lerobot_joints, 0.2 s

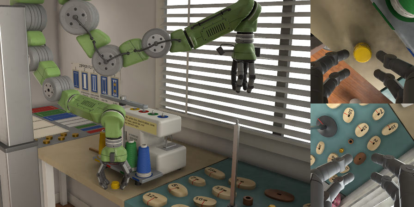R joints 45 34 64 18 111 159 17, 465 -587 391, 0 0 -100, 66 75 0, 30, tips 19 -23 147, 18 23 146, -18 23 146, -18 -23 146. L joints -80 13 25 46 149 101 4, 161 -268 24, 0 0 -100, 71 -70 0, 43, tips 18 30 146, 18 -29 147, -18 -29 147, -18 29 146. Torso joints 833. Base. Camera -578 -1281 606, 66 72 -22, 73 -68 1
{"right_j1.pos": 45.2, "right_j2.pos": 34.0, "right_j3.pos": 64.4, "right_j4.pos": 18.5, "right_j5.pos": 110.6, "right_j6.pos": 158.6, "right_j7.pos": 16.6, "right_grip.pos": 23, "right_thumb_x.pos": 18.6, "right_thumb_y.pos": -22.8, "right_thumb_z.pos": 146.5, "right_index_x.pos": 18.4, "right_index_y.pos": 22.8, "right_index_z.pos": 146.5, "right_middle_x.pos": -18.4, "right_middle_y.pos": 22.6, "right_middle_z.pos": 146.4, "right_ring_x.pos": -18.4, "right_ring_y.pos": -22.7, "right_ring_z.pos": 146.5, "left_j1.pos": -80.3, "left_j2.pos": 13.2, "left_j3.pos": 24.7, "left_j4.pos": 46.0, "left_j5.pos": 148.7, "left_j6.pos": 100.9, "left_j7.pos": 4.3, "left_grip.pos": 34, "left_thumb_x.pos": 18.3, "left_thumb_y.pos": 29.7, "left_thumb_z.pos": 146.2, "left_index_x.pos": 18.4, "left_index_y.pos": -29.3, "left_index_z.pos": 146.7, "left_middle_x.pos": -18.4, "left_middle_y.pos": -29.3, "left_middle_z.pos": 146.6, "left_ring_x.pos": -18.4, "left_ring_y.pos": 29.0, "left_ring_z.pos": 146.2, "t1.pos": 832.6, "forward.pos": 0.0, "left.pos": 0.0, "turn_left.pos": 0.0}

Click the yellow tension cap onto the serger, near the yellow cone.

{"right_j1.pos": 45.2, "right_j2.pos": 34.0, "right_j3.pos": 64.3, "right_j4.pos": 18.5, "right_j5.pos": 110.7, "right_j6.pos": 158.6, "right_j7.pos": 16.6, "right_grip.pos": 24, "right_thumb_x.pos": 18.6, "right_thumb_y.pos": -22.8, "right_thumb_z.pos": 146.6, "right_index_x.pos": 18.4, "right_index_y.pos": 23.2, "right_index_z.pos": 146.2, "right_middle_x.pos": -18.4, "right_middle_y.pos": 22.5, "right_middle_z.pos": 146.4, "right_ring_x.pos": -18.4, "right_ring_y.pos": -23.0, "right_ring_z.pos": 146.1, "left_j1.pos": -80.1, "left_j2.pos": 13.3, "left_j3.pos": 24.4, "left_j4.pos": 45.9, "left_j5.pos": 148.9, "left_j6.pos": 100.4, "left_j7.pos": 4.4, "left_grip.pos": 25, "left_thumb_x.pos": 18.3, "left_thumb_y.pos": 21.7, "left_thumb_z.pos": 146.2, "left_index_x.pos": 18.4, "left_index_y.pos": -20.3, "left_index_z.pos": 146.7, "left_middle_x.pos": -18.4, "left_middle_y.pos": -21.3, "left_middle_z.pos": 146.6, "left_ring_x.pos": -18.4, "left_ring_y.pos": 21.0, "left_ring_z.pos": 146.2, "t1.pos": 832.6, "forward.pos": 0.2, "left.pos": 0.0, "turn_left.pos": 0.0}
